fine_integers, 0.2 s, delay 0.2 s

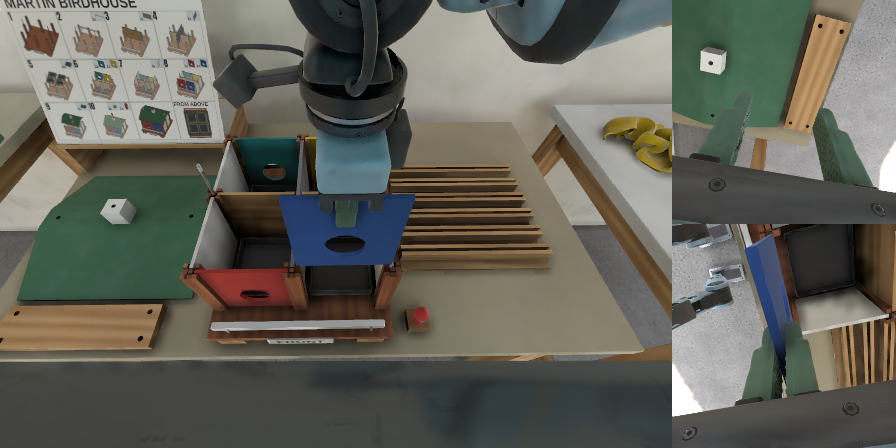R 361 -11 1073, 0 0 -100, 100 1 0, 5. L 424 410 1103, -1 1 -100, -100 -2 1, 50. Base. Head 0 56. Camera 178 0 1316, 57 0 -82, 0 -100 0
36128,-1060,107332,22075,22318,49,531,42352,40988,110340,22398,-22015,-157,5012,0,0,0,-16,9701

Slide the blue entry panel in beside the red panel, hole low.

35967,-869,105675,22112,22355,-33,32,42343,40965,110351,22399,-22014,-160,5012,5,5,1,-21,9700
